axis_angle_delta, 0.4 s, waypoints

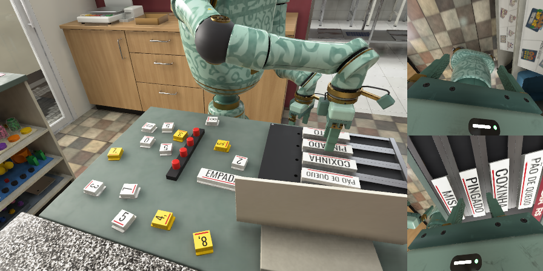R 537 -216 910, 1 0 -100, 43 -90 0, 50. L 345 44 734, 0 0 -100, 0 -100 0, 110. Base. Camera 683 -794 1312, -60 55 -58, 71 70 -6

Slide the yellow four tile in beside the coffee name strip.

right position: -1.9 -5.1 2.0; rotation: 0.00 -0.01 -1.00 10.2
left position: 0.0 0.0 0.0
base: 0.0 0.0 0.0
